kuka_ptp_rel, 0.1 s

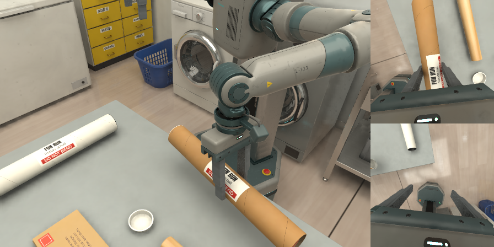R joints 109 7 -67 86 -71 115 -93, 520 43 322, 0 0 -100, 0 -100 0, 128. L joints -35 111 27 93 99 -83 -67, 520 637 85, -2 14 -99, 98 17 1, 59. Torso joints 619. Camera 823 992 636, -36 -69 -63, -89 45 0

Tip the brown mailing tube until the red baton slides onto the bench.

L: PTP_REL {A1 2.39, A2 -2.43, A3 -0.54, A4 -2.45, A5 -0.17, A6 -1.94, A7 -2.93}
L: GRIP(48.9)
